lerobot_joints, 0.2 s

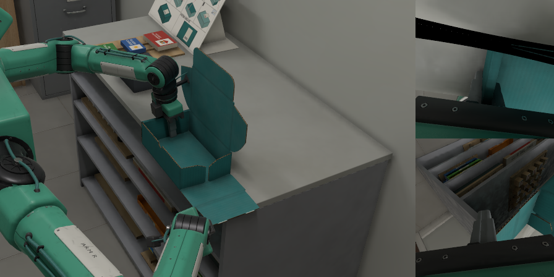R joints 72 81 -96 129 -107 28 -121, 480 -263 763, 44 56 -70, -1 79 62, 0. L joints 71 32 -72 101 68 -97 64, 605 118 796, 14 -1 -99, 0 -100 1, 9. Torso joints 488. Base. Camera -73 -1155 1777, 44 69 -57, 86 -51 5
{"right_j1.pos": 72.1, "right_j2.pos": 80.6, "right_j3.pos": -96.0, "right_j4.pos": 129.0, "right_j5.pos": -106.9, "right_j6.pos": 28.4, "right_j7.pos": -121.1, "right_grip.pos": 0, "left_j1.pos": 71.2, "left_j2.pos": 31.5, "left_j3.pos": -71.9, "left_j4.pos": 100.6, "left_j5.pos": 68.3, "left_j6.pos": -96.6, "left_j7.pos": 64.2, "left_grip.pos": 8, "t1.pos": 487.8, "forward.pos": 0.0, "left.pos": 0.0, "turn_left.pos": 0.0}

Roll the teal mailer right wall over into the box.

{"right_j1.pos": 72.4, "right_j2.pos": 79.5, "right_j3.pos": -95.6, "right_j4.pos": 127.5, "right_j5.pos": -105.8, "right_j6.pos": 28.7, "right_j7.pos": -121.5, "right_grip.pos": 0, "left_j1.pos": 70.4, "left_j2.pos": 31.6, "left_j3.pos": -72.3, "left_j4.pos": 100.5, "left_j5.pos": 67.5, "left_j6.pos": -95.7, "left_j7.pos": 64.5, "left_grip.pos": 0, "t1.pos": 487.0, "forward.pos": 0.1, "left.pos": -0.1, "turn_left.pos": 0.0}
